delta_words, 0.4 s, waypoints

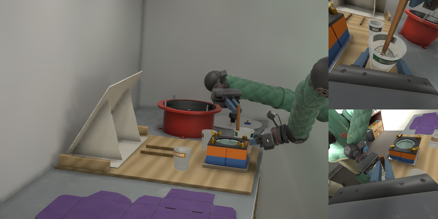R 301 411 2025, 35 37 -86, -93 0 -38, 11. L 329 525 1995, -89 32 31, 33 0 94, 67. Base. Camera 576, 1 21 98, 100 -7 0

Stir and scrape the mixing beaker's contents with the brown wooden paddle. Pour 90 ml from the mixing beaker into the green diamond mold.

R right 55 up 1 near 1 tipaway 0 close 11 L right 1 up 1 close 3 B500500501
